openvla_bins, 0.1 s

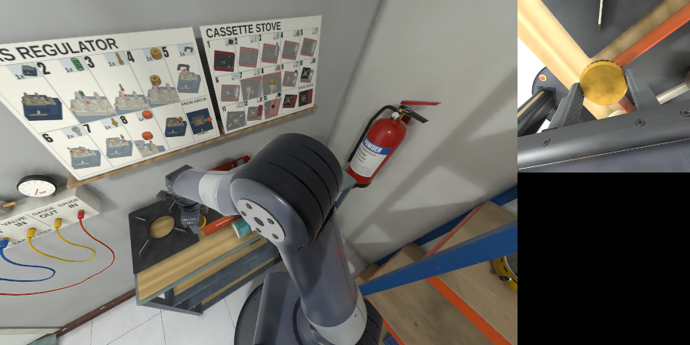R -216 173 607, -10 67 73, -15 -74 65, 56. Base. Camera 1497, 0 -67 -75

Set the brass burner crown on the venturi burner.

133 114 140 128 130 131 104 128 128 128
